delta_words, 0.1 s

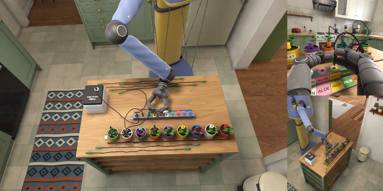R 24 1098 516, -31 5 -95, -95 1 31, 2, tips 0 -15 159, 15 6 161, -15 13 160. Base. Camera 2071, -4 87 50, 100 4 0

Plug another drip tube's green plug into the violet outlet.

R left 2 down 9 near 4 cw 1 tipleft 1 close 2t500516490i500488493m500488494 B500500500
